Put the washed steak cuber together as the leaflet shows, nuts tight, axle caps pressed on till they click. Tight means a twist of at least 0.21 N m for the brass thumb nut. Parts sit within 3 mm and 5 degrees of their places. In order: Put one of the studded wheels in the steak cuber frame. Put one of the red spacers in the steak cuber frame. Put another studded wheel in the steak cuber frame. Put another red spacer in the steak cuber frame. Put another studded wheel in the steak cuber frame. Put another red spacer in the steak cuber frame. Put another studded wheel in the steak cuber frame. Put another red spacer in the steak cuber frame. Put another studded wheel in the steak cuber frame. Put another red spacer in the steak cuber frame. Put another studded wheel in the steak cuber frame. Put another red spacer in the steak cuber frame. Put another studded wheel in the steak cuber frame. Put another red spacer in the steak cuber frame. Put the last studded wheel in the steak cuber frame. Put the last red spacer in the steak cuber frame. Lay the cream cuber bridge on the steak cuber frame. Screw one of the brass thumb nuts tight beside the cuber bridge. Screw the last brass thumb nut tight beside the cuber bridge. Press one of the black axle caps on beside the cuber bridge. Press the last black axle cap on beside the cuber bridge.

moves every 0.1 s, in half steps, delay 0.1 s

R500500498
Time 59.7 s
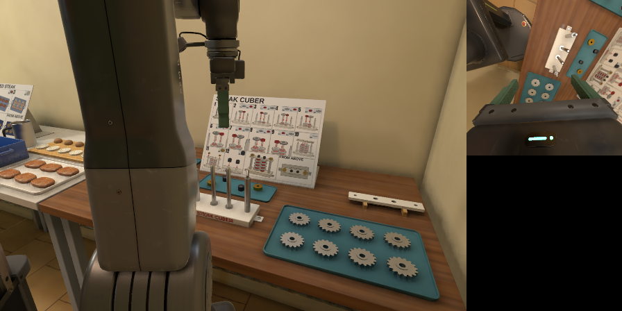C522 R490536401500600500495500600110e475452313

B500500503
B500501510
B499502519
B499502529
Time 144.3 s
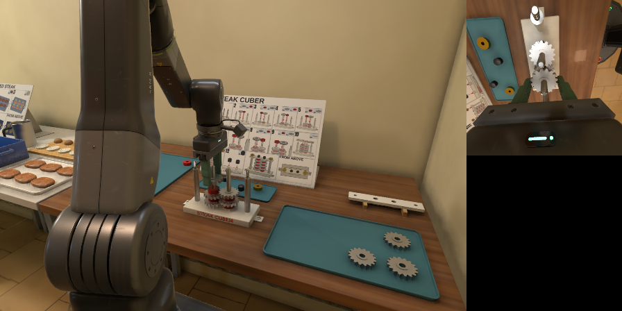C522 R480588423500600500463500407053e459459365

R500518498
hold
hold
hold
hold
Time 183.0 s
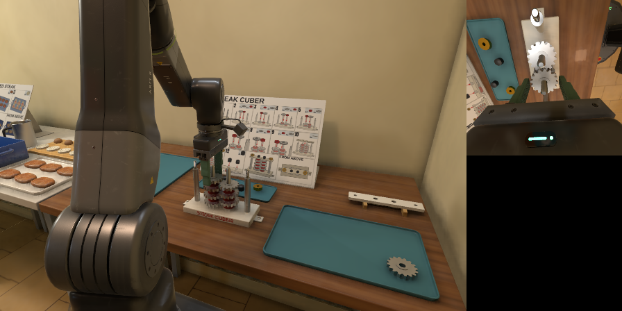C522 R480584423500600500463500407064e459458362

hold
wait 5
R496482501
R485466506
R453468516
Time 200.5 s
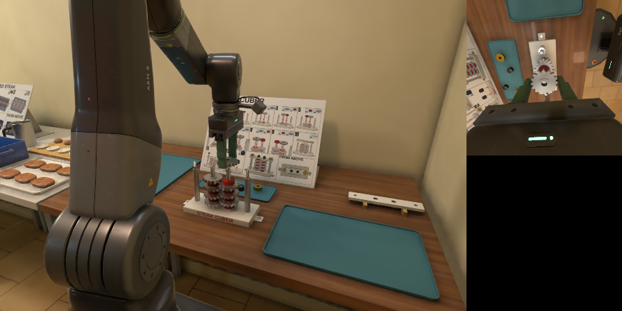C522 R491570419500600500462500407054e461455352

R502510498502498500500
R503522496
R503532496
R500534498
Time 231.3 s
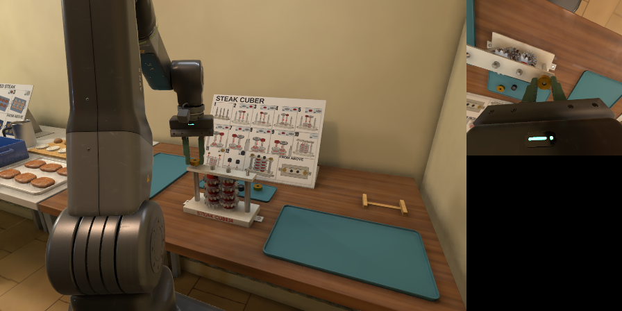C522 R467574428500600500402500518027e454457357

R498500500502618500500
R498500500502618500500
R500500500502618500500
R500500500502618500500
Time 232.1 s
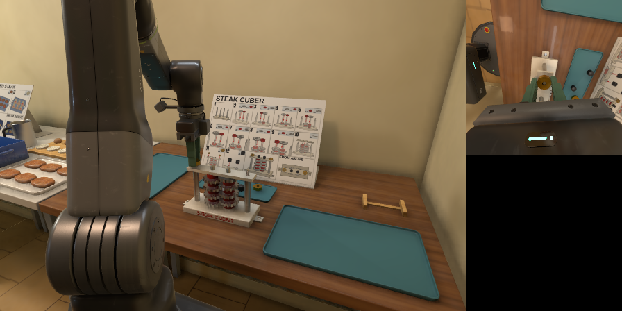C522 R467574428500600500537500593027e454457358

R500500500502618500500
R500500500502610500510
R500500500502568500509
R500500500502524500500
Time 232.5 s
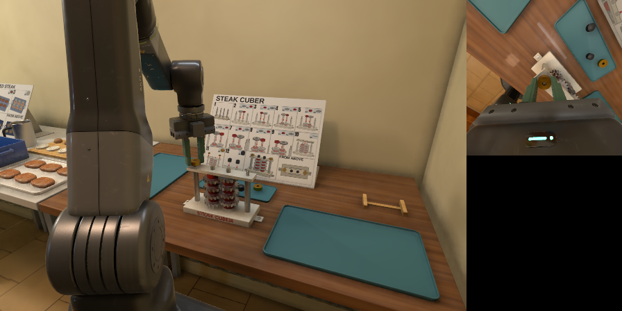C522 R467574428500600500593500536027e454457358

hold
R500500500500492500500
R500500498500452500500
R501500496500410500500
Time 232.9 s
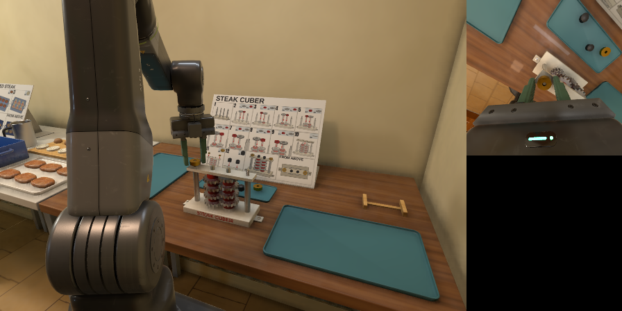C522 R467574429500600500592500539037e454457358

R501498496500392500500
R500498498500390500500
R500500498500388500500
R500500498500388500500
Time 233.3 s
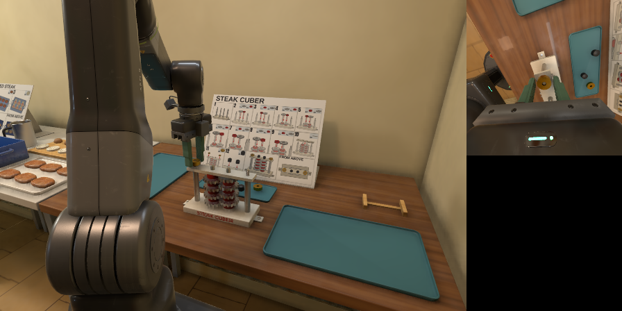C522 R467574428500600500537500593036e454457358

R500500498500388500500
R500498498500388500500
R500498498500388500500
R500498498500388500500
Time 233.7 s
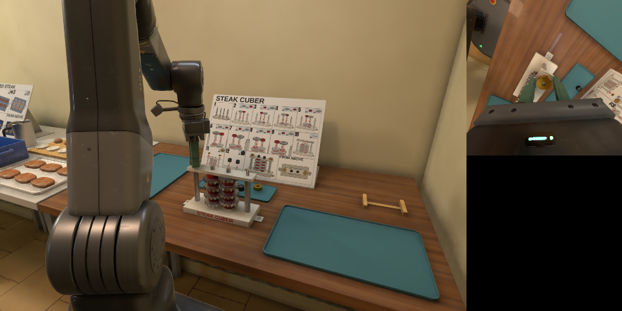C522 R467574428500600500454500589036e454457358

R500500500500388500500
R502500500500388500500
R502500498500388500500
R500498498500388500500
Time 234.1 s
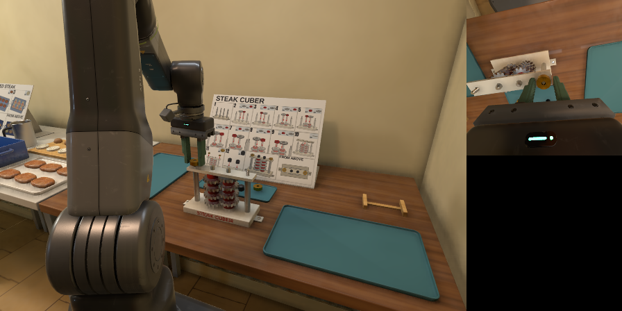C522 R467574428500600500403500525036e454457358

R500498498500388500500
R500500498500388500500
R500500498500388500500
R500498498502388500500
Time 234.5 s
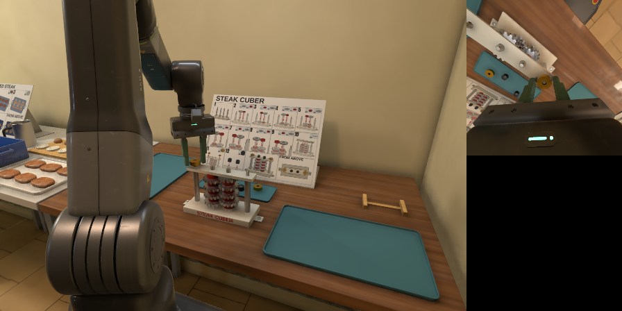C522 R467574428500600500417500444036e454457358

R500498498502388498500
R500500498500388498500
R500500500500388500500
R500498500500388500500
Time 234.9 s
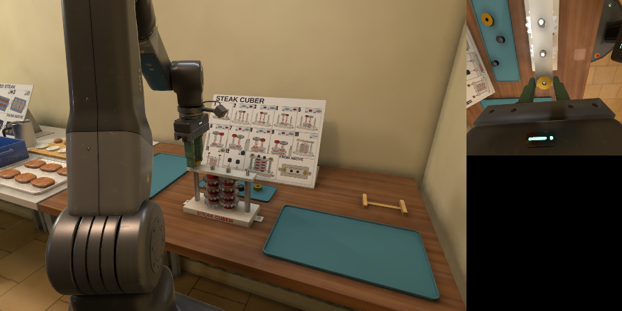C522 R467574428500600500487500401036e454457358

R500498498500388500500
R500500498500388500500
R500500498500388500500
R500498498500396498482
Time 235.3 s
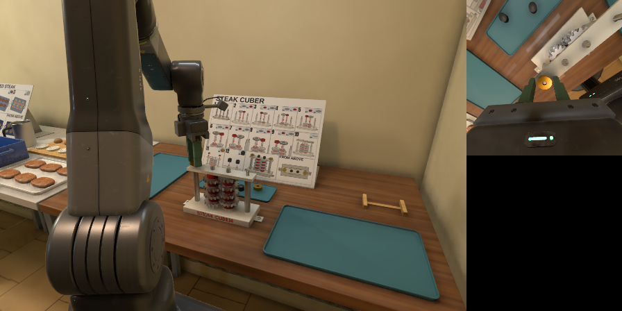C522 R467574428500600500566500425036e454457358

R500498498500436500500
R500500498500478500500
hold
hold
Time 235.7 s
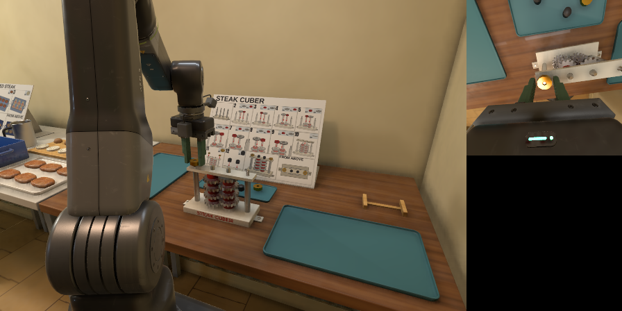C522 R467574428500600500590500456027e454457358

hold
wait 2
R500498500502546500500
R500500500502594500500
R500500500500610500500
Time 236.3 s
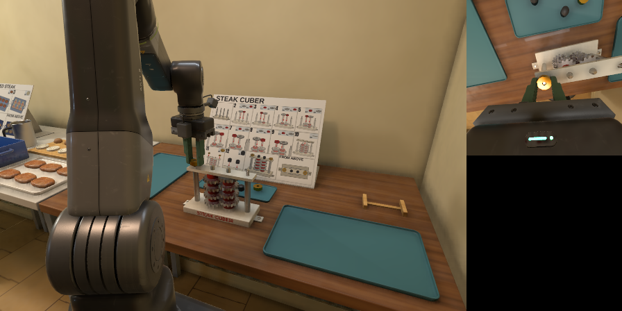C522 R467574428500600500577500436027e454457358

R498500500502612500500
R498500500502612500500
R498500500502612500500
R498500500502612500500
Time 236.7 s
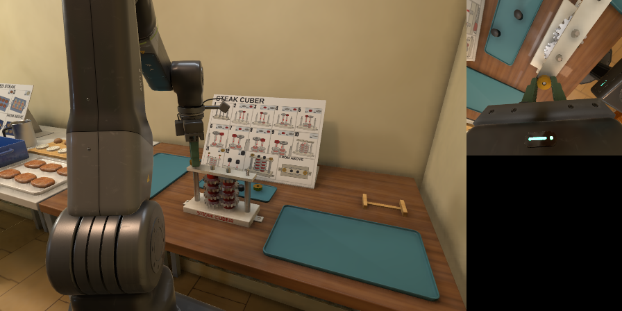C522 R467574428500600500503500400027e454457358

R498500500502612502500
R500500500502612500500
R500500500502612500500
R500500500502612500500
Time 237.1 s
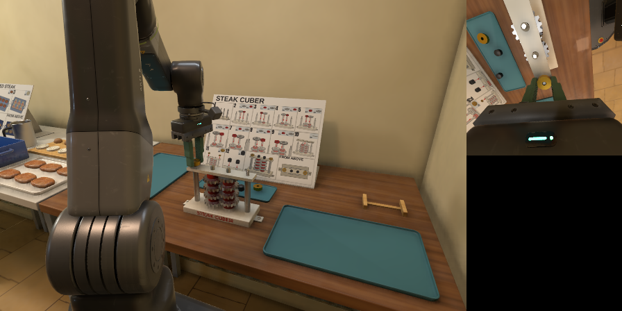C522 R467574428500600500427500431027e454457358

R500500500502612500500
R500500500502612500500
R500500500502612500500
R500500500502612500500
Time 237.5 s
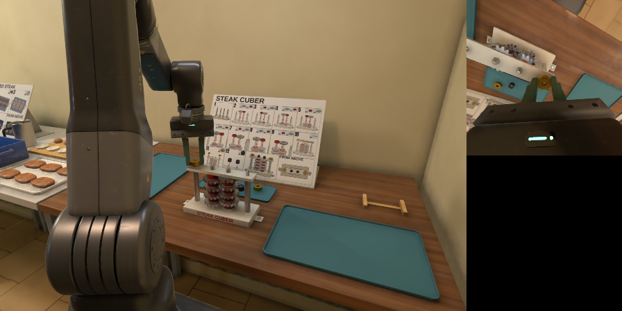C522 R467574428500600500400500509027e454457358

R500500500502612500500
R500500500502612500500
R500500500502612500500
R500500500502612500500
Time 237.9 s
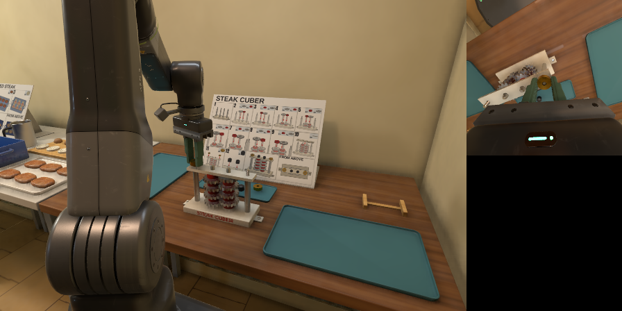C522 R467575428500600500440500580027e454457358

R500500500502612500500
R500500500502612500500
R500500500502612500500
R500500500500612500500
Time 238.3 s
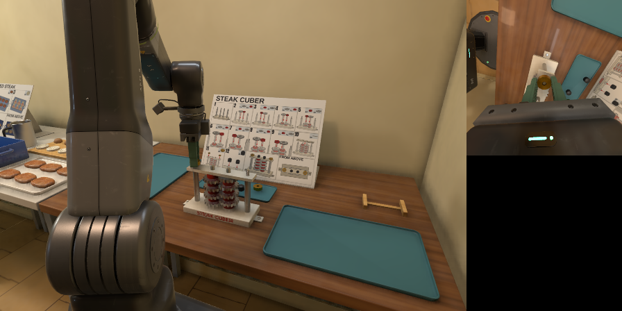C522 R467575428500600500521500598027e454457358

R500500500500612500500
R500500500502612500500
R500500500502606500510
R500500500500566500509
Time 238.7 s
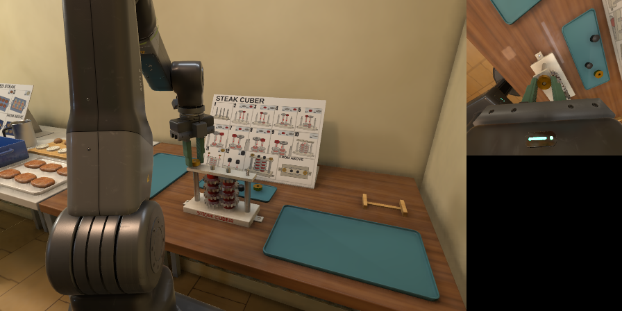C522 R467575428500600500587500550027e454457358

R500500500500522500500
hold
R500498498502492500500
R500498498500454500500
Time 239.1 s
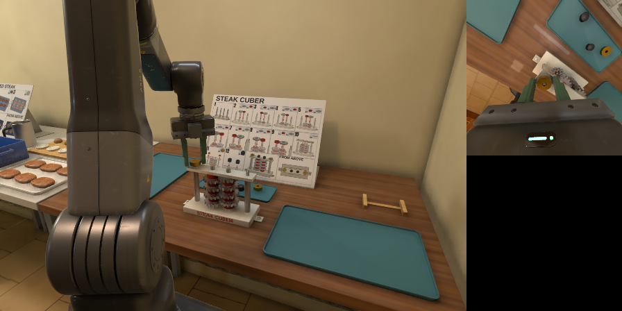C522 R467575428500600500594500533036e454457358

R500498498500412498500
R500500498500392498500
R500500498500388500500
R500500498500388500500
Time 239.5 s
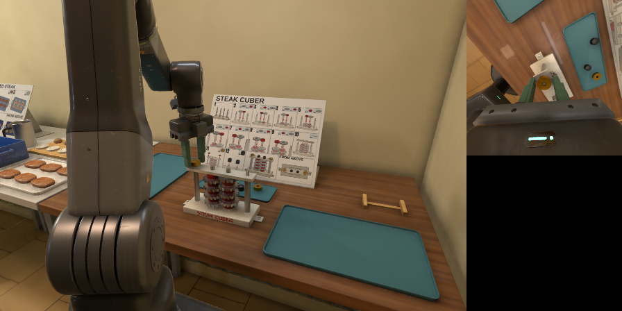C522 R467575428501600500555499583036e454457358

R500498498500388500500
R500498498500388500500
R500500498500388500500
R500500498500388500500
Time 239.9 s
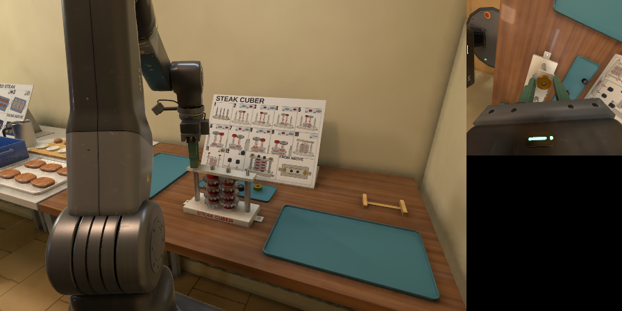C522 R467575428500600501474499597036e454457358

R500498498500388500500
R502498500500388500500
R500500500500388498500
R500500498500388498500
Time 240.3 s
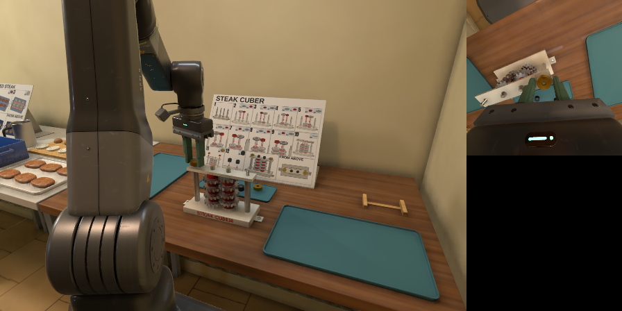C522 R467575428500600501411499545036e454457358

R500498498500388500500
R500498498500388500500
R500500498500388498500
R500500498500388498500
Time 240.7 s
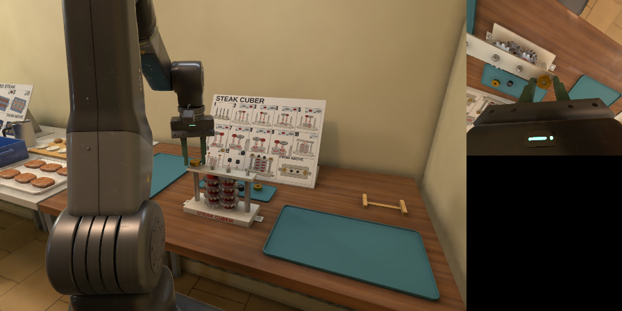C522 R467575428500600501407500463036e454457358

R500498498500388500500
R500498498500388500500
R500500500500388498500
R500500500500388498500
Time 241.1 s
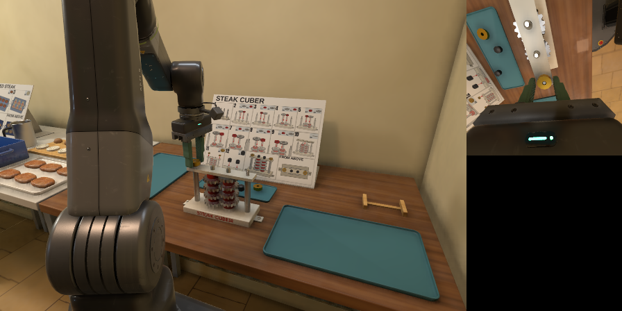C522 R467575428500600501467501406036e454457358

R500500498500388500500
R500498498500388500500
R500498498500388500500
R500498498500388500500
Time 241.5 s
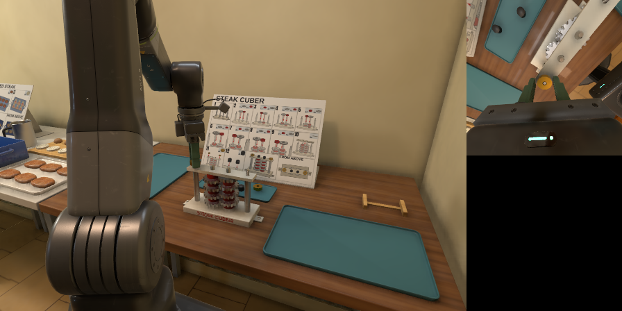C522 R467575428500600500549500413036e454457358

R502500498500396500482
R500500498500436498500
R500500498500478500500
R500498498500496500500
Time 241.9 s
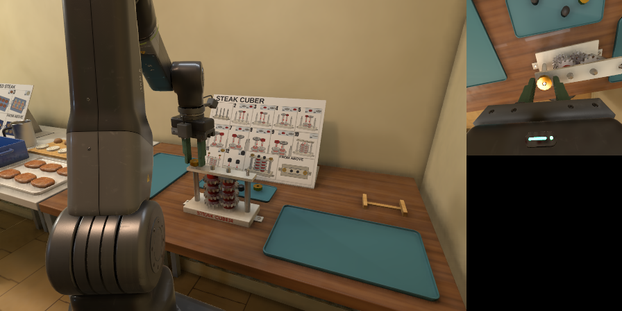C522 R467575428501600500590500456027e454457358

R500498500
hold
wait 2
R500498500502548500500
R500498500502594500500
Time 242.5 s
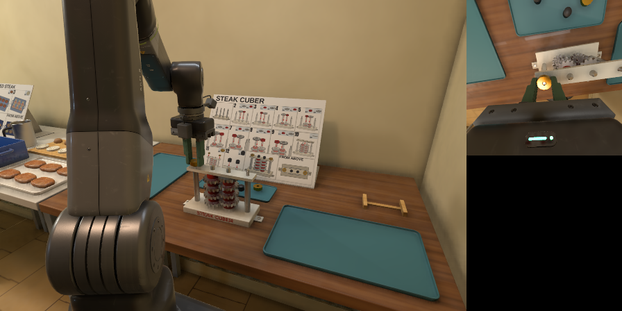C522 R467575428500600500588500452027e454457358

R500498500500612500500
R500498500500612500500
R500498500502612500500
R500498500502612500500
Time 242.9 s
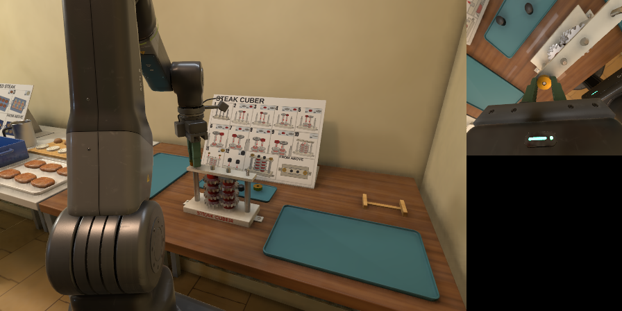C522 R467575428500600500524500403027e454457358

R500498500502612500500
R500498500502612500500
R500498500502612500500
R500498500502612500500
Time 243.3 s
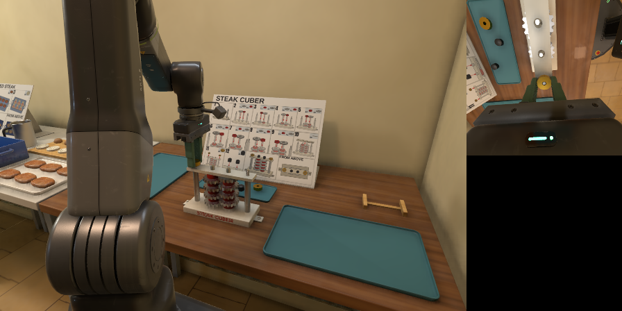C522 R467575428500600500443500418027e454457358

R500498500502612500500
R500498500502612500500
R500498500502612500500
R500498500502612500500
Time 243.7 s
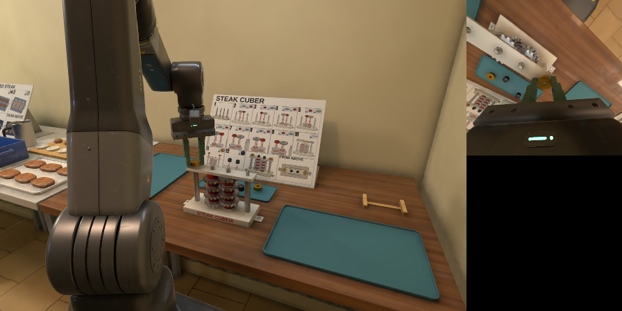C522 R467575428500600500401500488027e454457358

R500498500502612500500
R500498500502612500500
R500498500502612500500
R500498500502612500500
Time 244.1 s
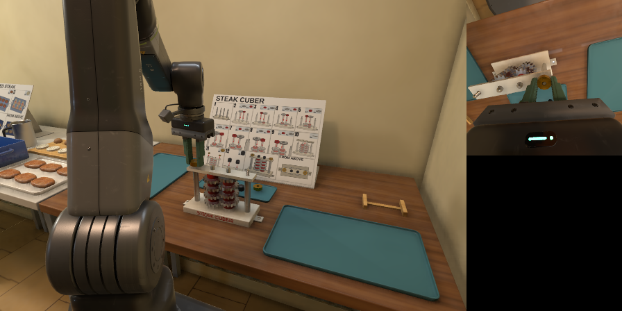C522 R467575428500600500425500566027e454457358

R500498500500612500500
R500498500500612500500
R500498500502612500500
R500498500502612500500
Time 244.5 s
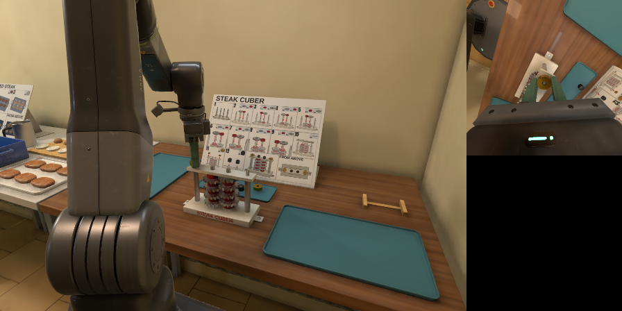C522 R467575428500600500500500600027e454457358

R500498500500612500500
R500498500500612500500
R500498500502612500500
R500498500502604500510
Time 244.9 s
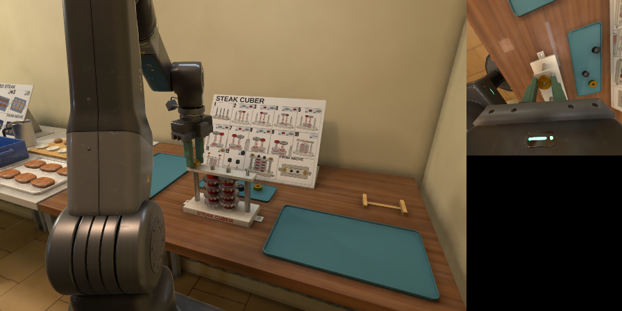C522 R467575428500600500575500566027e454457358

R500498500500566500509
hold
hold
hold
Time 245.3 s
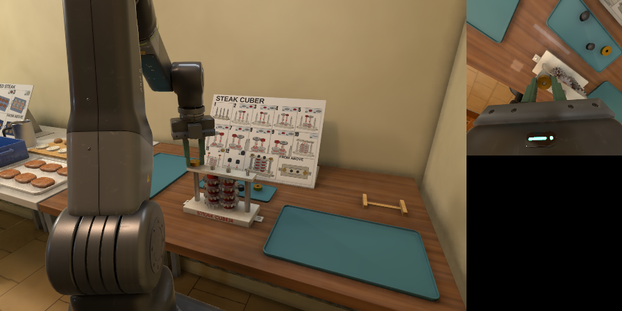C522 R467575428500600500595500532036e454457358

hold
R500500498500492500500
R500500498500454500500
R500500498500412500500
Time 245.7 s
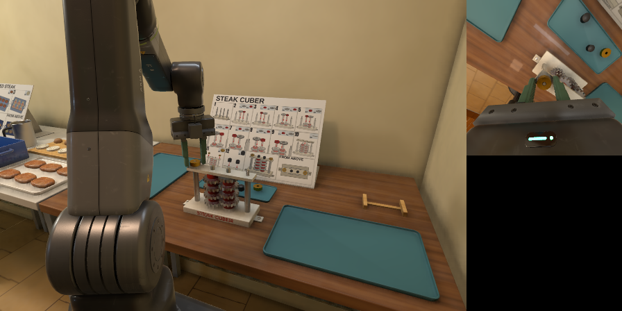C522 R467575428500600500589500546036e454457358

R500500498500392500500
R500500498500388500500
R500498498500388500500
R500498498500388500500
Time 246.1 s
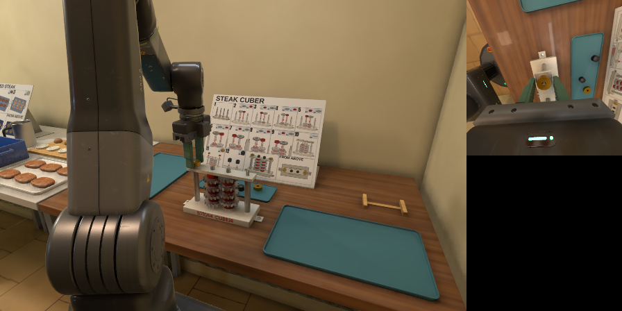C522 R467575428500600500526500597036e454457358

R500498498500388500500
R500500498500388500500
R500500498500388500500
R500500500500388500500
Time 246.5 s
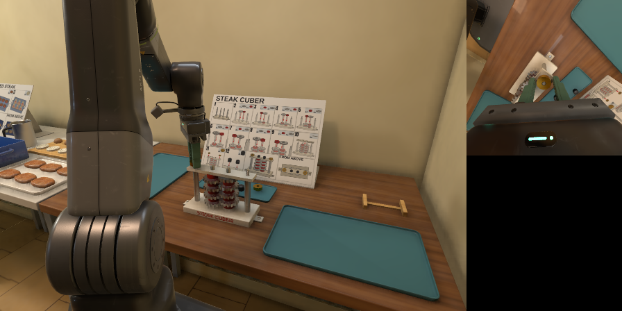C522 R467575428500600500445500584036e454457358

R500498500500388500500
R500498498500388500500
R500498498500388500500
R500500498500388500500
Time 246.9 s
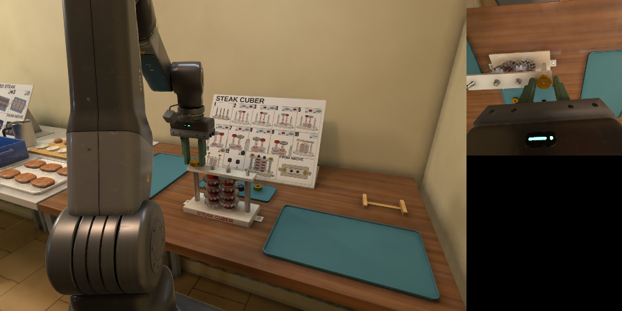C522 R467575428500600500401500514036e454457358

R500500498500388500500
R500500498500388500500
R500498498500388498500
R500498498500388498500
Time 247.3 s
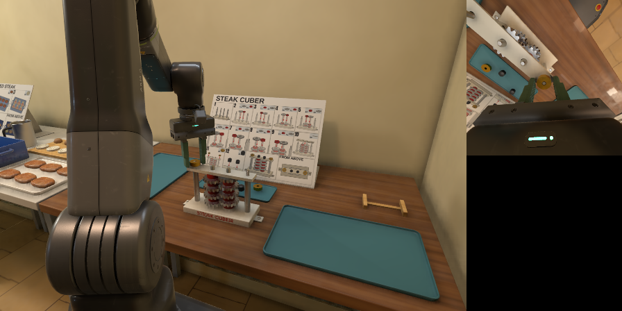C522 R467575428500600500424500435036e454457358

R500498498500388500500
R500500500500388500500
R500500500500388500500
R500498498500388500500
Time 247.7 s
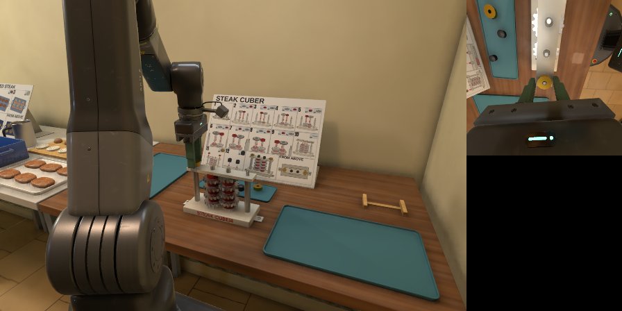C522 R467575428500600500498500400036e454457358

R502498498500390500500
R500500498500390500500
R500500498500388500500
R500498498500394500482
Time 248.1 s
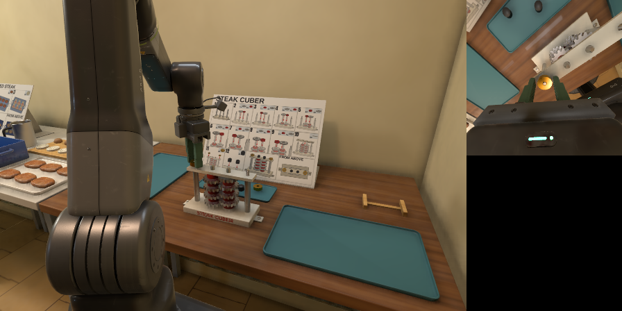C522 R467575428500600500573500432036e454457358

R500498498502434500500
hold
R500500498500498500500
hold
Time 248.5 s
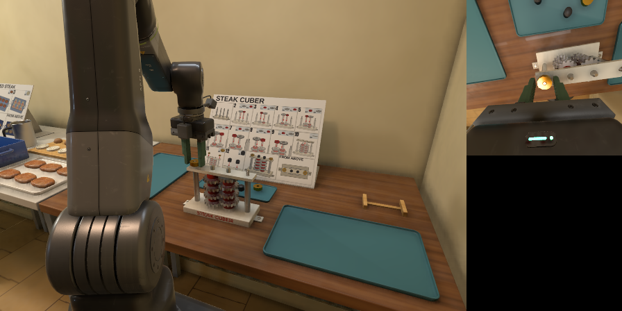C522 R467575428500600500590500456027e454457358

hold
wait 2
R500500500500546500504
R500500500500594500500
R500500500500612500500
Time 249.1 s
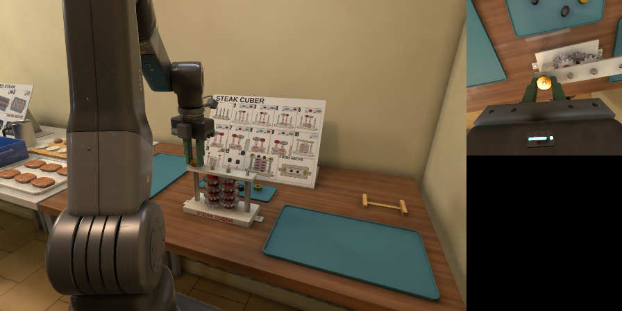C522 R467575428500600500577500436027e454457358

R500500500500612500500
R500500500500612500500
R500500500500612500500
R500500500500612500500
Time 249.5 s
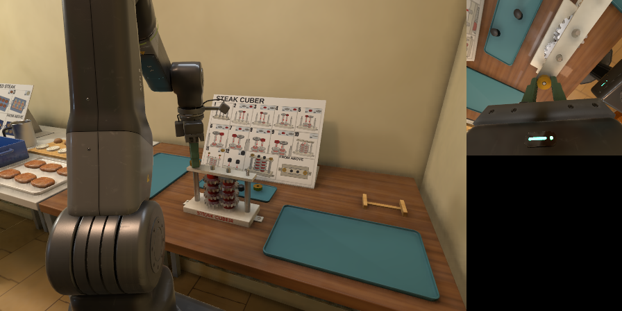C522 R467575428500600500503500400027e454457358

R500500500502612500500
R500500500502612500500
R500500500502612500500
R500500500502612500500
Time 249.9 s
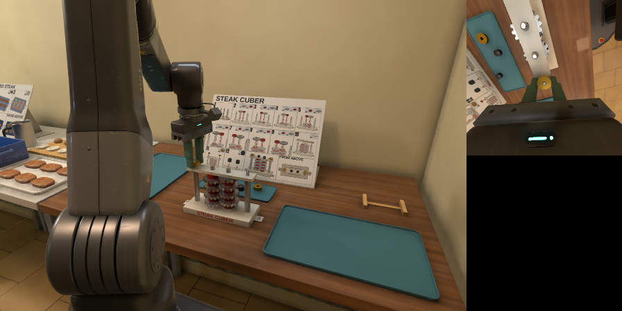C522 R467575428500600500427500431027e454457358

R500500500502612500500
R500500500502612500500
R500500500502612500500
R500500500502612500500
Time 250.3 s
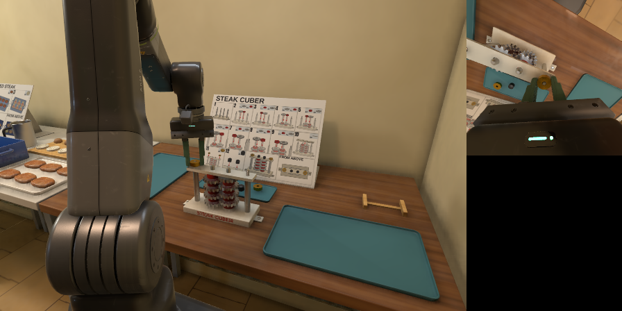C522 R467575428500600500400500509027e454457358

R500500500502612500500
R500500500502612500500
R500500500502612500500
R500500500502612500500
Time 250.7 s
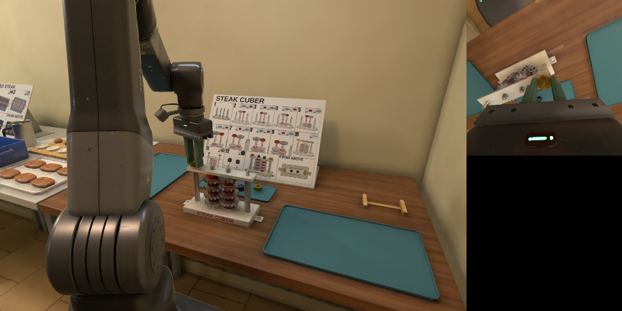C522 R467575428500600500441500580027e454457358

R500500500502612500500
R500500500502612500500
R500500500502612500500
R500500500502612500500
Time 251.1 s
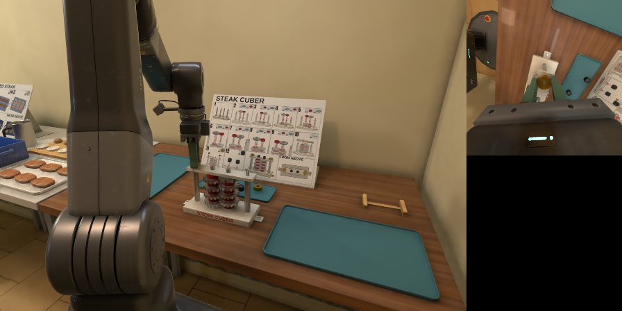C522 R467575428500600500521500598027e454457358

R500500500502612500500
R500500500502612500500
R500500500502604500510
R500500500500566500509
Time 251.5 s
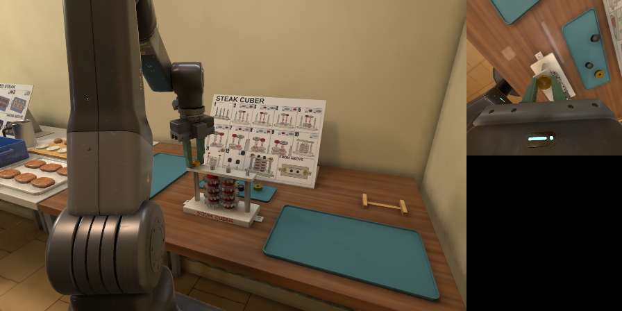C522 R467575428500600500587500550027e454457358

hold
hold
R500500498502492500500
R500498498502454500500
